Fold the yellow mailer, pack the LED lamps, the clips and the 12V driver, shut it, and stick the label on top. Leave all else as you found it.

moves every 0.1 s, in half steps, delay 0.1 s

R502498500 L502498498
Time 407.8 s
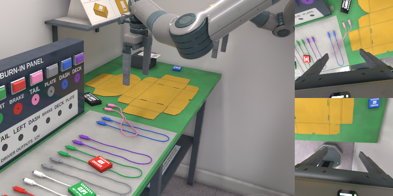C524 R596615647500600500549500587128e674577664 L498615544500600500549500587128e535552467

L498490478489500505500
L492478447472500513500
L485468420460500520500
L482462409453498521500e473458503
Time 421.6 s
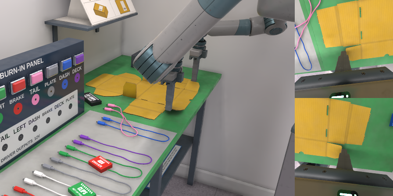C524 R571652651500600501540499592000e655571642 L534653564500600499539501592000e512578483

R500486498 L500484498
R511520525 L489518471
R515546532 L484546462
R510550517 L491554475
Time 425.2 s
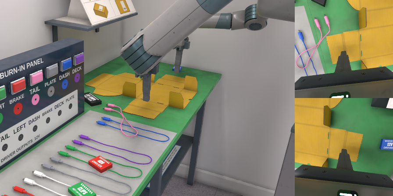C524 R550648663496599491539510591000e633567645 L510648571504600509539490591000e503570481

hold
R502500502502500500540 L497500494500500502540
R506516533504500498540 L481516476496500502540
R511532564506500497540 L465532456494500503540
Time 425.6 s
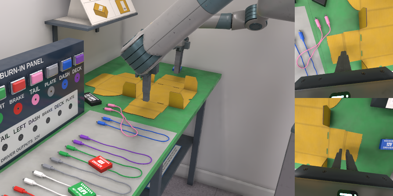C524 R550649665496600492539509592040e633567645 L509649570503600508539491592028e503570480

R513544564506500497525 L465544450494500501537e494498477
R511544544 L478546463498500502500e498502482
R508538517502500500500 L492540481
R504530502 L499532494
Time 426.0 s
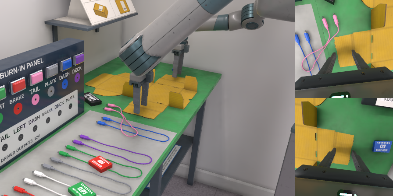C524 R552657674498600494539506592065e629567645 L504657563502600506539494592065e502571476

R501518492 L504520502
R497510488 L505510509
R494504483 L509506513
R492504479 L510506519
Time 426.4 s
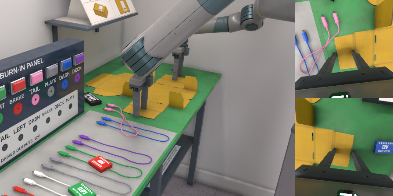C524 R552659673498600495539506592065e628568644 L504659564502600505539495592066e503571477

R492504481 L510504519
R495502487498500500500 L510502517504500498500
R495492489506500497500 L507494511496500502500
R495480487517500494500 L509482511485500506500
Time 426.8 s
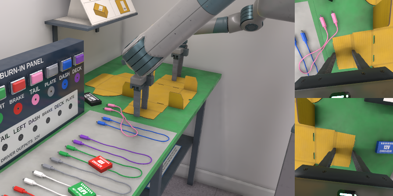C524 R551659672499600496539504592066e628568643 L505659565501600503539497592066e504572480

R496470485523500491500 L509472513477500511500
R494466483525500489500 L510464517475500511500
R492464479521500490500 L512462519479500510500
R489464475517498494500 L512460521485500506500
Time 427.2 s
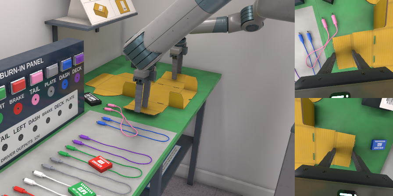C524 R551654671506599514539485591066e628568643 L505654566494599486539515591066e504570493

R489464471 L513462524494500503500
R487466468 L515462526
R487470468498500502500e491492505 L515466528502502500500
R491474475496500502500 L512472521504502498500
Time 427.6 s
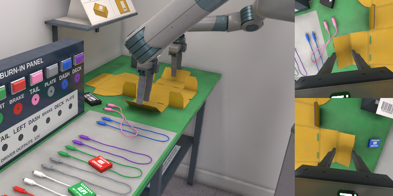C524 R549649668508598519539479590066e627568643 L507649569492598481538520590066e505568498

R503486506485500506500 L497486490515500494500
R518500540473500511500 L483500456527500489500
R524512553468500515500 L476516443532500487500
R518520538470500515500 L483524454530500487500
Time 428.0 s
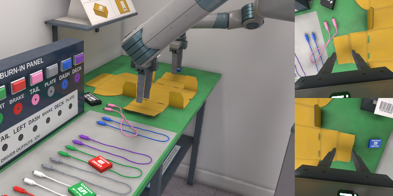C524 R550648671505600509539490591065e629566645 L506647567496599491539510592065e503568492

R513528524474500513500 L489528469528500487500e491504415
R512532521477500511500 L491532477525500489500
R508540515485500508500 L494540483517500492500
R502542502 L498544496
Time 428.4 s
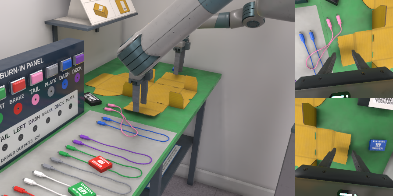C524 R553653676497600492539508592065e631565647 L503653561503600507539492592065e501569474

R492534479502500500500 L508534517500500500500
R484514462508500497500 L516514536494500503500
R485480458510500497500 L520482538491500507500
R486452462512500499500 L516452534491500509500
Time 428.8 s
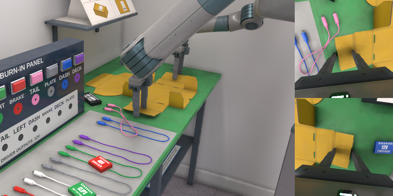C524 R551658673497600493539508592065e629567645 L505658565503600507539492592065e503572475

R486428462512500503500 L518428534495500511500
R479416449509500507500 L525414547501500512500
R473412437505500509500 L530410560505500511500e492482551
R470412428499500512500 L533410568509500507500e494480554
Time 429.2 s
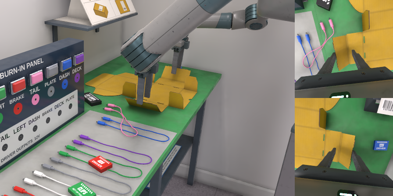C524 R548646666495600501539501592065e634567646 L508646571496600503539499592065e502570484

R467416418490500515500 L536416576518500504500e497484548
R464424411482502518500 L539424583526498501500
R462434407473502521500 L541436585533498496500
R460446405468500521500 L543448587537498492500
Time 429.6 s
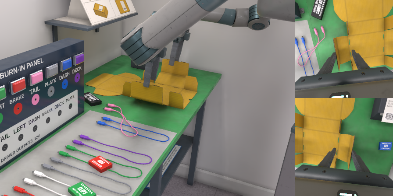C524 R542630650484599494540512591065e637567645 L514630587494598517539487591065e502568492

R461464403466500520500 L542464589538500488500
R464478411468500517500 L537478581534500488500
R489490471487500507500 L511490525513500495500
R518502536511500495500 L483504456489500505500e483488488
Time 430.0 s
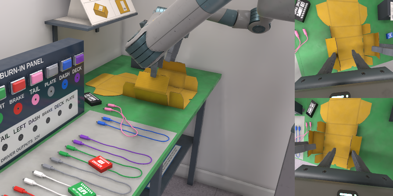C524 R536625637475594477537531587065e637570643 L520625601499594534537469587065e505570494

R541520587528500487500 L460520407472500513500
R547536600532500485500 L454538392468500515500
R540546589528500487500 L458546405473500511500
R532546572521500492500 L466548422479500510500
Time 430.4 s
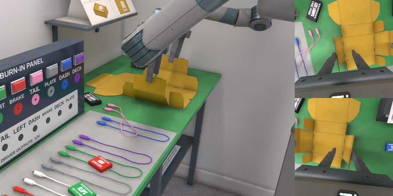C524 R543631653482598493539513591065e639567646 L513631584492598518539486591065e502568489

R528546559517500494500 L473548437483500506500
R526536553515500496500 L483542440487500507500
R523492547516500502500 L507510434489500505500
R515444532517500508500 L540474430e492500461
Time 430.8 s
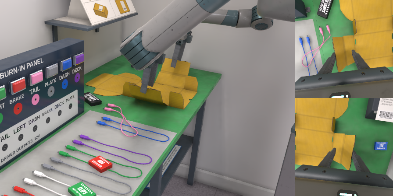C524 R547638662485599501539504592065e641567646 L510638575489599510539495592065e502569485

R493426493513502510500 L577454438500500500500e500506464
R472442449507500509500 L606458451506500497500e515518472
R451470414 L626480474509500495500e535534490
R444490405502500502500 L623498494511500493500
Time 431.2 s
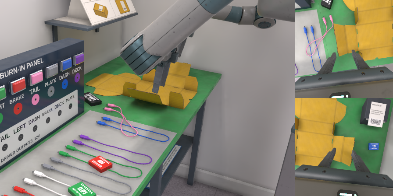C524 R544627658479597509539500592065e643566647 L527631565489599512539494592065e504572478

R457500431 L588506504
R478500465
L510500501
R502498496
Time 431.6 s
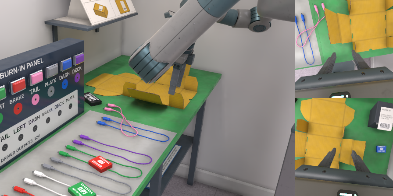C524 R538627649479597509540500592065e637569644 L538632565491599515539490591065e509576479

L502498498
R499500492500500500540 L506500501502500500460
R482516460498500498540 L527508511502500496460
R464534424498500496540 L552518522503500492460
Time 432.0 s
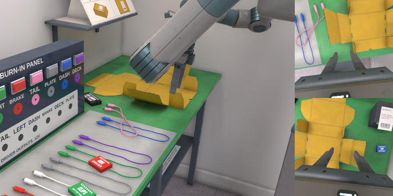C524 R538627649479597509539500592098e637569644 L538632566491598515539489591035e509576479

R451548396499500494523 L569524530503500490475
R449556394499500492500 L575526533505502491500
R459576413499500492500e436530447 L571534532505502491500e537522528
R473596439501500492500 L561546529505502492500
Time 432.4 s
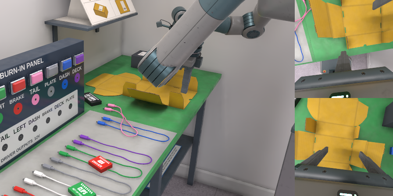C524 R529638630484598507539499592128e625576633 L552638572498598517539485591000e517582484

R486608466503500492500 L538558522503500494500
R494606479503500494500 L515564514
R497588490502500496500 L495556508
R501568494 L487540505
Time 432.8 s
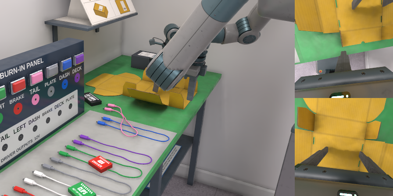C524 R527657626489599509540496592128e619580625 L556649576500598518539483591000e522584486

R500540498 L485522504
L485508504
L481494506
L479480508
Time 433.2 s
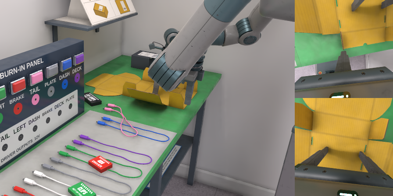C524 R527659625487599506539500592127e619580625 L554651576500598518539483591000e522584486

L475468509
L470460513e473480511
L458458517
L447462520
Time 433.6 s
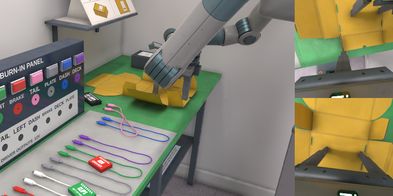C524 R527659625488599506539500592127e619580625 L550645578501598519539483590000e518581487

L437472525
L431482526
L426494528
L429508526
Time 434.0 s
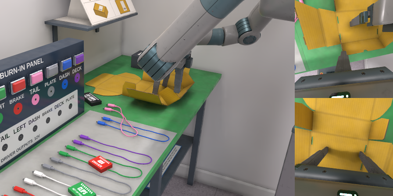C524 R527659625487599506539500592127e619580625 L541640582501598519539482590000e514578489

L431522524
L441534520e487488511
L460532512
L479520504
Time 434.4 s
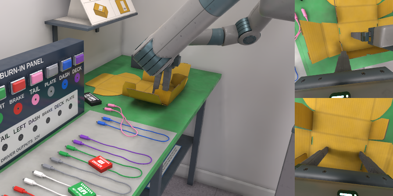C524 R527659625488599506539500592127e619580625 L530641587500598520539482590000e510575491

L486484496500500504500
L480448500501498508500
L450436519503498510500
L420450533503498510500
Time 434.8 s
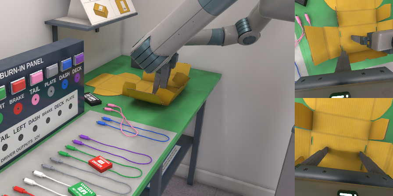C524 R527659625488599505539500592127e619580625 L527637588498598520539482591000e508573492

L399476543503498508500e469462527
L390490548503498508500e471462527
L386498550503498508500e477464530
L386502548503498508500e482468532
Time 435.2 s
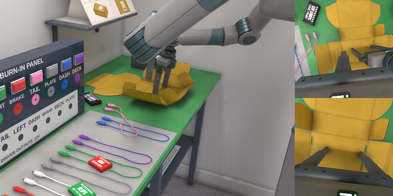C524 R527659625488599505539500592127e619580625 L509632595492597522539483591000e503567496

L386506548503498506500e486470537
L388512548503500506500e491472541
L392522548504500504500e498472550
L399528543
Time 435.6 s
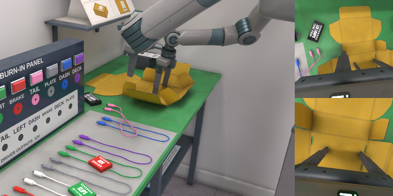C524 R527659625488599506539500592127e619580625 L486634605488597523539483591000e500560505

L432524529
L466512514
hold
hold
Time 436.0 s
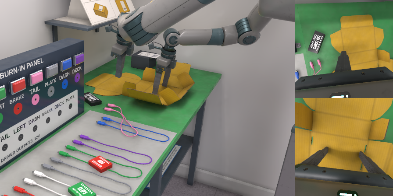C524 R527659625488599505539500592127e619580625 L478637609488596524539483591000e501558510

hold
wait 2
L498502500
L496504500
hold
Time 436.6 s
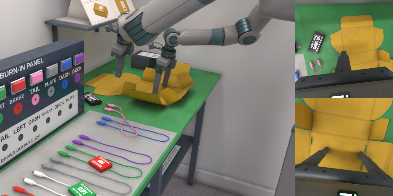C524 R527659625488599506539500592127e619580625 L477637609488596524539483591000e501558510

hold
L500502500
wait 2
L500526502498500496500
L500552502497502494500
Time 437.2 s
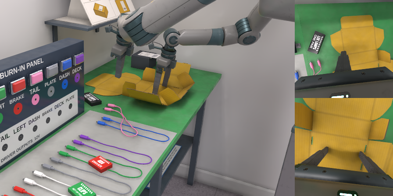C524 R527659625488599506539500592127e619580625 L477638609488596524539483591000e502558511

L506572499497502492500
L515566496
L523538491498502498500
L526502487
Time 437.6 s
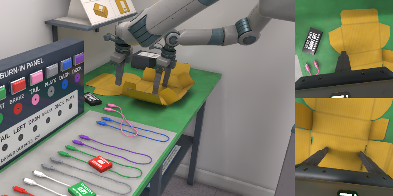C524 R527659625488599505539500592127e619580625 L479649609492597522539482590000e506561515

L526476483500500502500
L530464483502498502500
L540462480504498504500e483508458
L551466478503500506500
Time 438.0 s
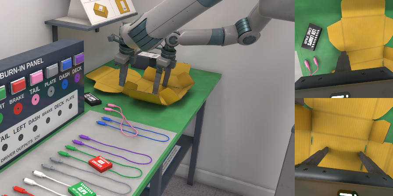C524 R527659625488599505539500592127e619580625 L483645606490597523539483590000e504563508

L561476473503500506500
L568486469501500506500
L568498467502498504500
L568508469500498504500
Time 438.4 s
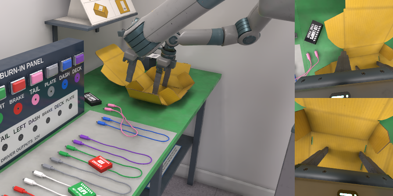C524 R527659625488599506539500592127e619580625 L493639602484595526540482590000e503566500

L560522470
L551530476498500500500
L538532482
L524530487e507510493
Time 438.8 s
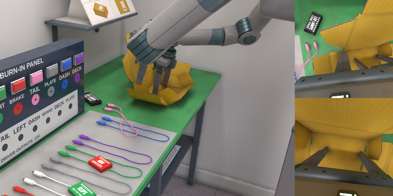C524 R527659625487599506539500592127e619580625 L502640598482595526539482590000e506569497

L511526493
hold
L500520496
hold
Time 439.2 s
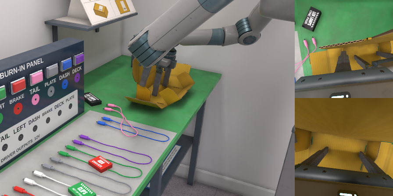C524 R527659625487599506539500592127e619580625 L505642597482595526539482590000e506570496

hold
R514492502506502499460
R526454505504502500460
R537420512504502502460
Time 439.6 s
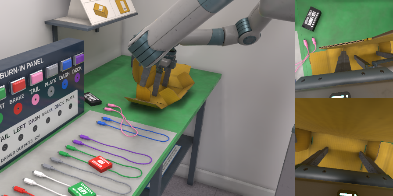C524 R527659625487599506539500592115e619580625 L505642597482595526539482590000e506570496

R541396515501502506460
R552402520501500506460
R562410525501500506460
R571420532502500504500e575468551
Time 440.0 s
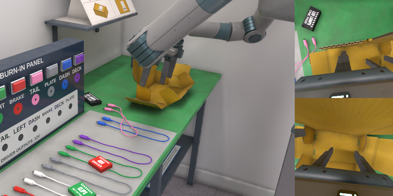C524 R534644628484599507540500592087e629578632 L505642597483595526539482590000e506570496

R579432535
R586456544500500500460
R588484544498500496460
R563498531498500496460
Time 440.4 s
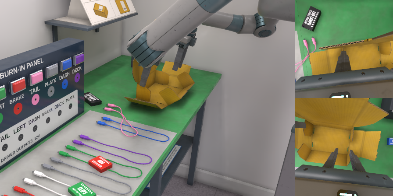C524 R547631634482598508540500592041e643573640 L505642597483595526539482590000e506570496

R530500515498500496489
hold
hold
hold
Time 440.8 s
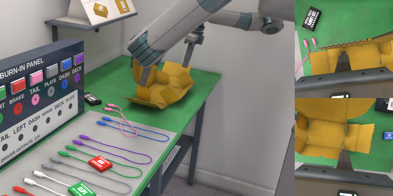C524 R556631638484598507540500592000e650570643 L505642597483595526539482590000e506570496

hold
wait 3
R498502500
R498504502
hold
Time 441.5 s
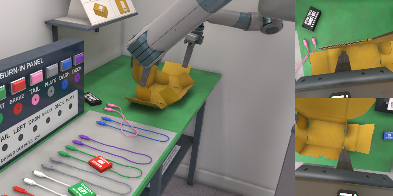C524 R555631639484599507540500591000e650570643 L505642597483595526539482590000e506570496

hold
hold
R498518498
R496534498500498500500
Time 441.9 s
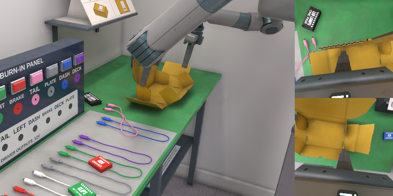C524 R555632639484599507540500591000e650570643 L505642597483595526539482590000e506570496

R496536498
R492522501
R485512504
R477510507
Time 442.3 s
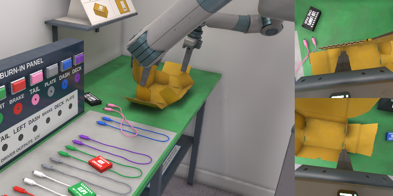C524 R554637639484598507540500592000e649572641 L505642597483595526539482590000e506570496

R468512513
R464516514
R464518514498500498500
R464520512498500496500
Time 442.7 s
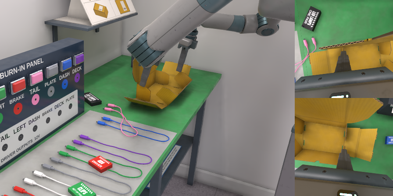C524 R549638641484599507540500592000e645572641 L505642597483595526539482590000e506570496

R466524512497500492500
R468528513495500487500
R471536511494500485500
R473540509494500485500
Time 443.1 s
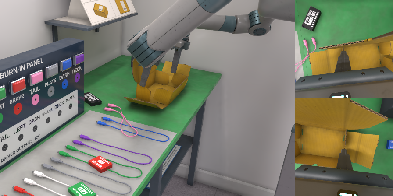C524 R541642645491599504540500592000e632572640 L505642597483595526539482590000e506570496

R483532504
hold
hold
hold
